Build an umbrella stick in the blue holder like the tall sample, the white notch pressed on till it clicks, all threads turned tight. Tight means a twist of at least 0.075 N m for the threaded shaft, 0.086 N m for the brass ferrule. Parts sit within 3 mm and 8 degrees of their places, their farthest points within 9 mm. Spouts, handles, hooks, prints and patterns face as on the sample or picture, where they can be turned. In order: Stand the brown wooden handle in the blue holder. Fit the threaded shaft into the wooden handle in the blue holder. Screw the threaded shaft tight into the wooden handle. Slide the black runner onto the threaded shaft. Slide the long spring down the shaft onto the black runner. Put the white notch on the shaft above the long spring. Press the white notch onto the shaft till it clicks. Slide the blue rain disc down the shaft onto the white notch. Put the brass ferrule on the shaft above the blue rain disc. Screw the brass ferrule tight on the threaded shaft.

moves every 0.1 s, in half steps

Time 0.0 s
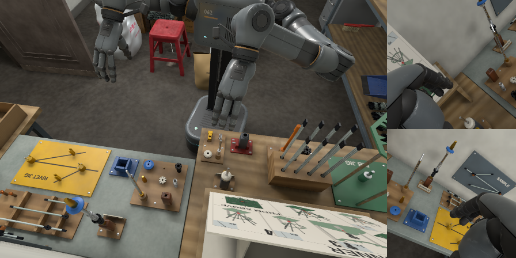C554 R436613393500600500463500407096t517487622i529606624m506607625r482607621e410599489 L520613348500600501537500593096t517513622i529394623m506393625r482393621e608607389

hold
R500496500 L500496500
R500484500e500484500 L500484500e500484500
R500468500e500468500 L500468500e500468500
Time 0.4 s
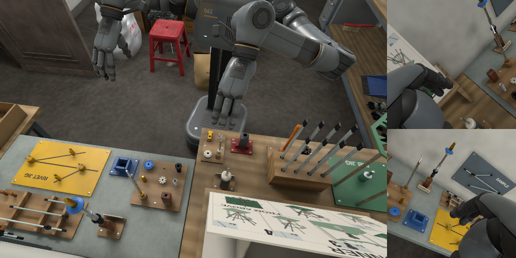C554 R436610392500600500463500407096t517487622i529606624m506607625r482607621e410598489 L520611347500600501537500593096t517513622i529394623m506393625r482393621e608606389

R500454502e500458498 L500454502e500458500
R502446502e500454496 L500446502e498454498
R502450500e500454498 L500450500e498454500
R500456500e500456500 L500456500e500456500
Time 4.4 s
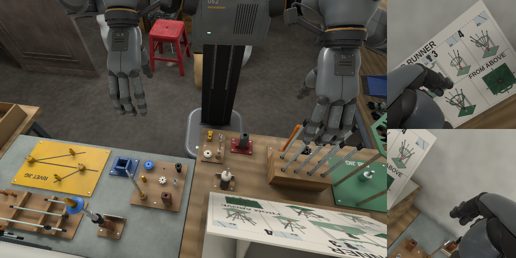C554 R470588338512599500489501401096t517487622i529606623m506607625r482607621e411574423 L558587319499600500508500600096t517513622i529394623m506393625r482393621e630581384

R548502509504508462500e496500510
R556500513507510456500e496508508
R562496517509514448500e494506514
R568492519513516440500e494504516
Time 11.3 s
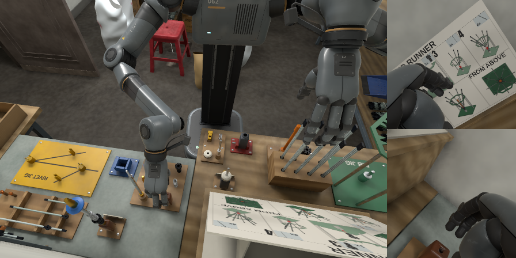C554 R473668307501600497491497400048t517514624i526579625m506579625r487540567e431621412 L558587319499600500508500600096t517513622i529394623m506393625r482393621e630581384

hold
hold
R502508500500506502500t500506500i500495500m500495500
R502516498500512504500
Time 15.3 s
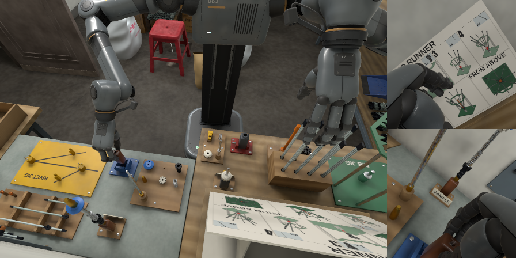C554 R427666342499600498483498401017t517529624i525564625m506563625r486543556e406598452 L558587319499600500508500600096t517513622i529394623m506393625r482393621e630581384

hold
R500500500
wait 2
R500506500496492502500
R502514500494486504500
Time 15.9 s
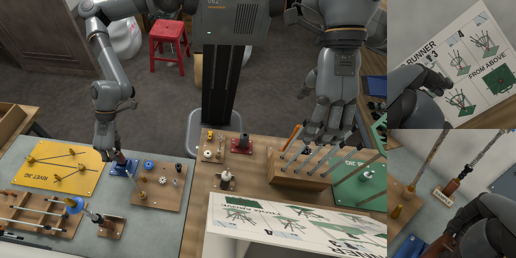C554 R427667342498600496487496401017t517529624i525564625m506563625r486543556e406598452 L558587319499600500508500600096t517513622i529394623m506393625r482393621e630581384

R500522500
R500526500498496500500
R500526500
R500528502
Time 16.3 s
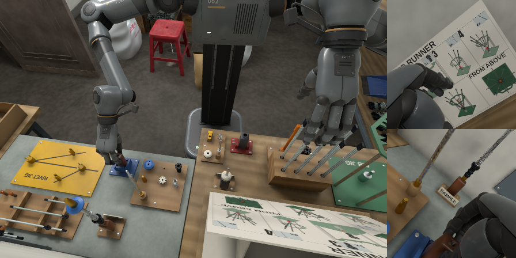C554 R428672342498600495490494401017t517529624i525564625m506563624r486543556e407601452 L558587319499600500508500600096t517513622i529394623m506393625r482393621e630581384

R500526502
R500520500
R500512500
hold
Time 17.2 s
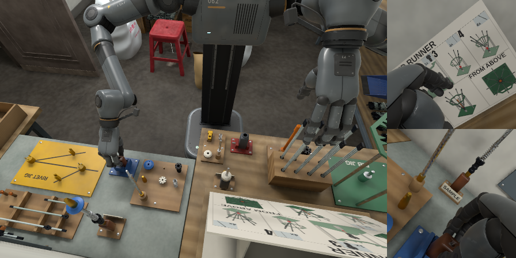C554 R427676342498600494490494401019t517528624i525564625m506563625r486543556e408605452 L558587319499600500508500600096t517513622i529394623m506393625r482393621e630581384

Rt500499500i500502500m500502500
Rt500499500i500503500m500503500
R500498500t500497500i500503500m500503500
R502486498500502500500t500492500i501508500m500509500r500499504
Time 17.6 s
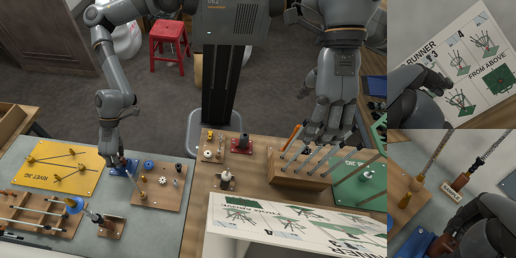C554 R427676342498600495490495401024t517526624i525568625m506566625r486543556e408605452 L558587319499600500508500600096t517513622i529394623m506393625r482393621e630581384

R504470494500506500500t500491500i501508500m500509500r500497506
R512456486500514500500t500494500r500498507
R520446474500520500500r500499506
R531432458500526500500r500500504
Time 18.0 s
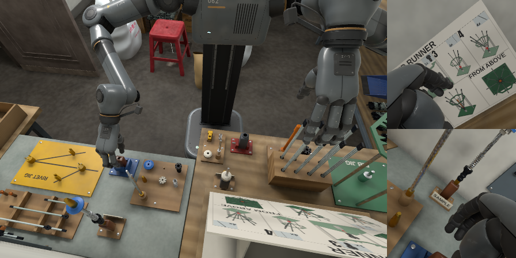C554 R431665337497600495478494403039t517519624i526575625m506575625r487541564e408604450 L558587319500600500508500600096t517513622i529394623m506393625r482393621e630581384

R539420446502530500500r500500503
R543416441502534500500
R543416439500534500500
R541416438500534498500e533506402
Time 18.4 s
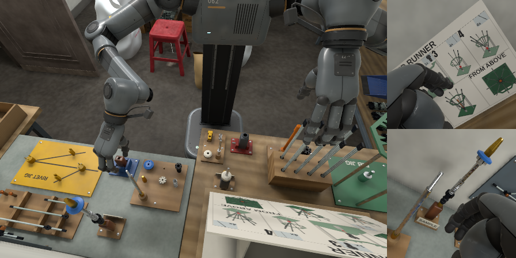C554 R440647324497600496454495411040t517519624i526575625m506575625r487541566e413609433 L558587319500600500508500600096t517513622i529394623m506393625r482393621e630581384

R541416438500534498500
R543418445500532500500
R543426453500528500500
R534444466500520500500
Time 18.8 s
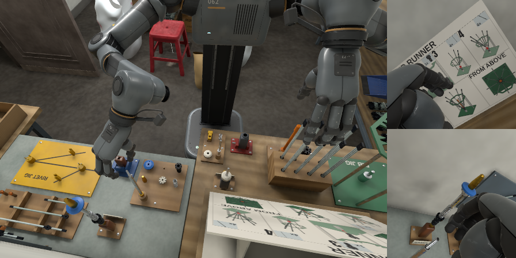C554 R449630312497600496435495424040t517519624i526575625m506575625r487541566e423608412 L558587319500600500508500600096t517513622i529394623m506393625r482393621e630581384

R524464478500514500500
R512482490
hold
hold
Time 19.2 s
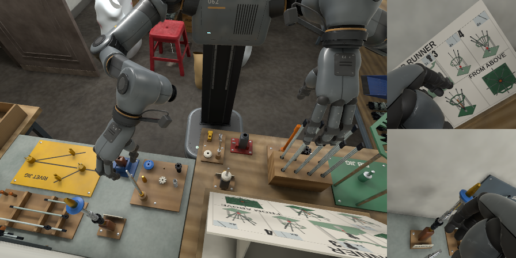C554 R451627310496600497431495427040t517519624i526575625m506575625r487541566e427606406 L558587319500600500508500600096t517513622i529394623m506393625r482393621e630581384

hold
R502510498t500504500i500497500m500497500
R502522498t500506500i499495500m500495500
R500534498i499495500m500495500
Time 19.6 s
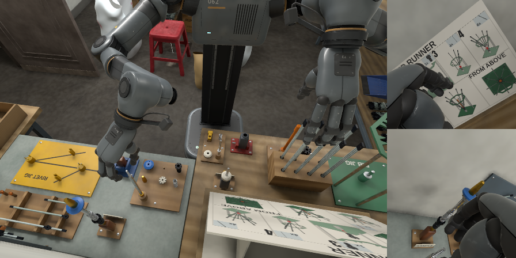C554 R452630310496600496432495427032t517523624i526572625m506571625r487541566e427607406 L558587319499600500508500600096t517513622i529394623m506393625r482393621e630581384

R500544498t500505500i499494500m500495500
R500548500t500505500i499494500m500495500
R500548500t500505500i499494500m500495500e498510510
R500538500t500504500i499494500m500495500
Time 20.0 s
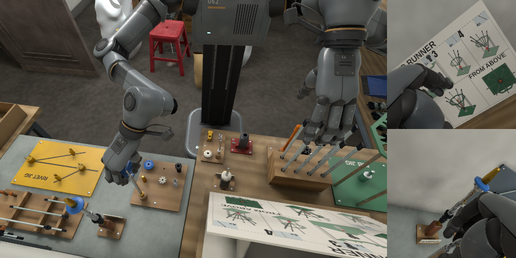C554 R451640310496600497432495427020t517528624i525565625m506565625r487541566e427611408 L558587319499600500508500600096t517513622i529394623m506393625r482393621e630581384

R500526500t500505500i499494500m500495500
R500514500t500505500i499494500m500495500
Rt500505500i499494500m500495500
Rt500505500i499494500m500494500
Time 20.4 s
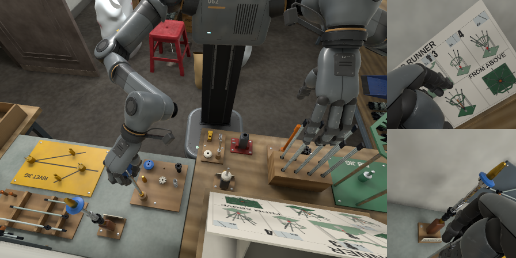C554 R451643310496600496432495427008t517534624i524558625m506559625r487541566e427612409 L558587319499600500508500600096t517513622i529394623m506393625r482393621e630581384

Rt500505500i499493500m500494500
Rt500506500m500494500
Rt500502499i500497499
Rt500505498i500497498m500498498
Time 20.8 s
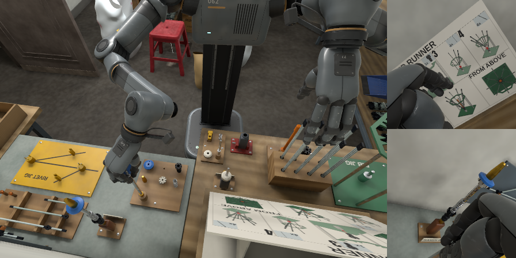C554 R451643310496600496432495427002t517536624i524553625m506555626r487541566e427612409 L558587319499600500508500600096t517513622i529394623m506393625r482393621e630581384

Rt501509496i500496497m500497497r500500497
Rt501512496i500495498m500496497
R500496502r500500497
R500482502t501509497r500500497
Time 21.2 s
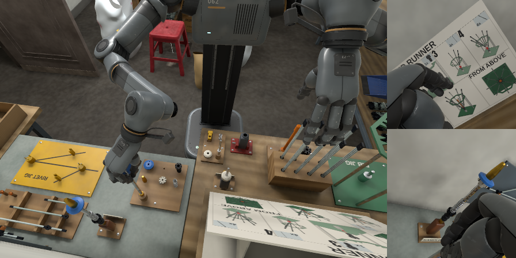C554 R451642310496600496432495427000t517538623i524552624m506555624r487541563e427612409 L558587319499600500508500600096t517513622i529394623m506393625r482393621e630581384

R500468502500496500500r500500497
R498458504500472500500
R492454510500446500500r500500497
R484456524498428500500
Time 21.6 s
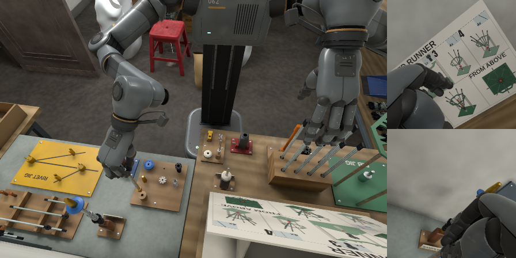C554 R450633311497600496454495411000t517538623i524552624m506555624r487541560e422608412 L558587319499600501508500600096t517513622i529394623m506393625r482393621e630581384

R476460534498416500500
R471466542500410500500m500494497r500501498
R469474544500410498500
R467482544500410498500
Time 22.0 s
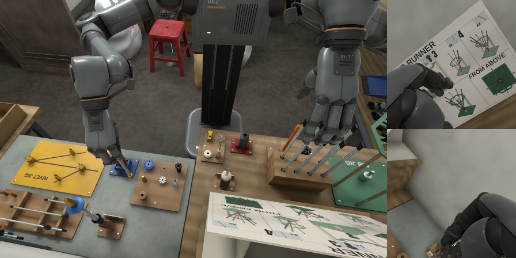C554 R444627321501600496520496402000t517538623i524552624m506555624r487542558e411599428 L558587319499600500508500600096t517513622i529394623m506393625r482393621e630581384

R465486544498412500500i500497499r500501499
R465492544498412500500
R465498544500410500500
R465504544502410498500
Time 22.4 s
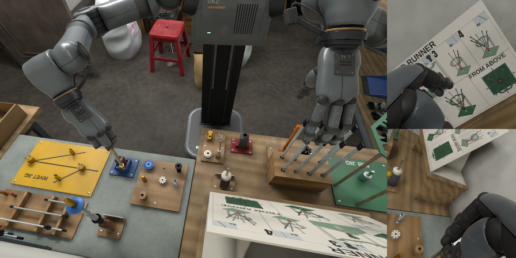C554 R437626330503600497577495436000t517538623i524552624m506555624r486542557e409596432 L558587319499600500508500600096t517513622i529394623m506393625r482393621e630581384

R465508544502410498500
R467510542500414500500
R472510538500422502500
R478508530502440502500
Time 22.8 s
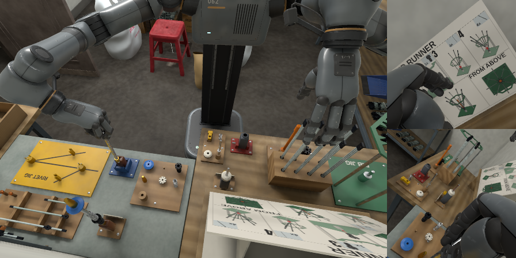C554 R430628339505600499599495491000t517538623i524552624m506555624r486542557e412597424 L558587319500600500508500600096t517513622i529394623m506393625r482393621e630581384

R486504520504460500500
R494504510504480500500
hold
hold
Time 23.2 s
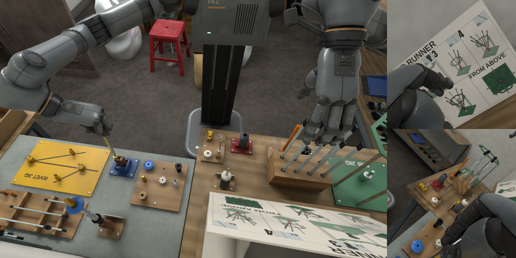C554 R428628341505600501600495505000t517538623i524552624m506555624r486542557e414597420 L558587319500600500508500600096t517513622i529394623m506393625r482393621e630581384

hold
R500500502
R500504506
R500506508
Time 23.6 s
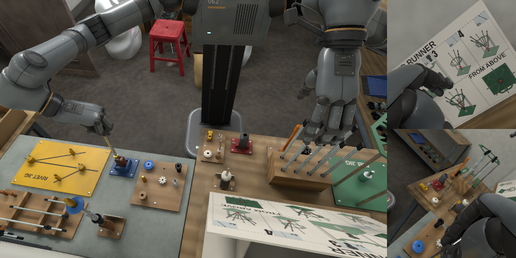C554 R428629341505600502600495504000t517538623i524552624m506555624r486542557e414597420 L558587319499600500508500600096t517513622i529394623m506393625r482393621e630581384

R498506510
R498508510
R500508506
R500510502
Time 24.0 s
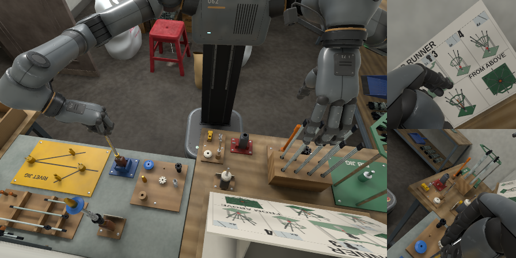C554 R428631343505600502600495504000t517538623i524552624m506555624r486542557e413598422 L558587319499600500508500600096t517513622i529394623m506393625r482393621e630581384

R498512500
R500512500
R500510500498500500500t500509497
R500508500
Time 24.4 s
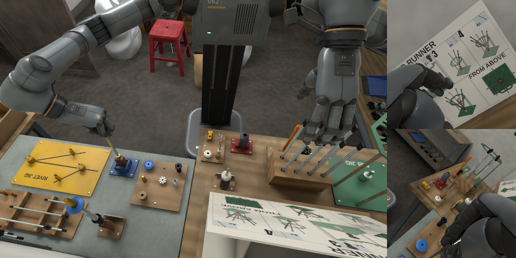C554 R428633343505600501600495504000t517538623i524552624m506555624r486542557e413599423 L558587319499600500508500600096t517513622i529394623m506393625r482393621e630581384

R500500500
hold
R500500500
hold
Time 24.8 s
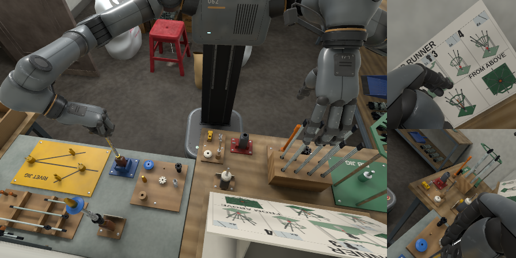C554 R428633343505600501600495504000t517538623i524552624m506555624r486542557e413599423 L558587319499600500508500600096t517513622i529394623m506393625r482393621e630581384

hold
hold
R500500500500506500500
R498500498500532500500t500511497i500496499m500493497
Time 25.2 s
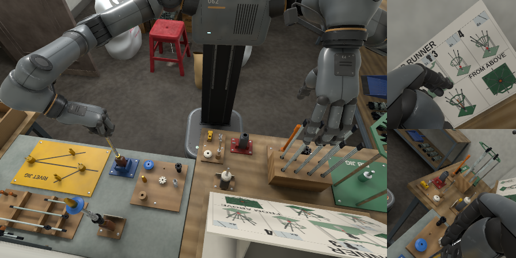C554 R428633343505600501600495503000t517538623i524552624m506555624r486542557e413599423 L558587319499600500508500600096t517513622i529394623m506393625r482393621e630581384

R498500498502564500500t500511496
R496500500502592500500
R496500498500608500500i500496498
R500498496504604504500
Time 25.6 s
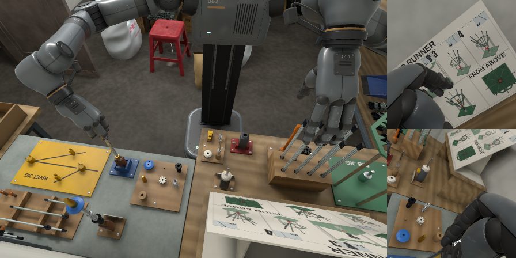C554 R427633342503600499576497435000t516538623i524551624m506555624r486542557e407596441 L558587319499600500508500600096t517513622i529394623m506393625r482393621e630581384

R504498494510598506500e485436558
R504500494512594506500
R504500496514594506500e496464512 Le498500500
R502500496516596502500
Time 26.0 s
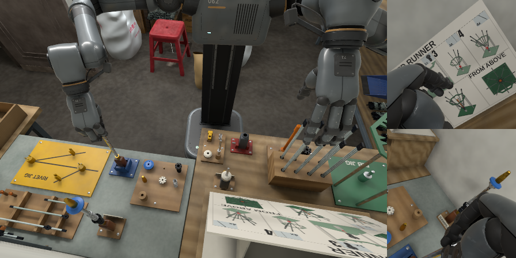C554 R428633341500600509513509401000t516538623i524550624m506556624r486542557e405585449 L558587319499600500508500600096t517513622i529394623m506393625r482393621e630581384

R500502496516604500500e504526466
R496502496518612496500t502512496i500498499m500492496
R496502496518614492500
R496502498516614490500e515522434
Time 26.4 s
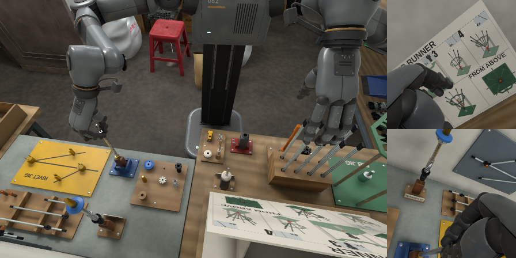C554 R427633341514598516436521426000t517537623i524550624m506556624r486542557e406591440 L558587319500600500508500600096t517513622i529394623m506393625r482393621e630581384

R498502502512614490500
R498502504506614492500e519522444
R500502504504614494500e515490450
R502502504504616496500e511450452
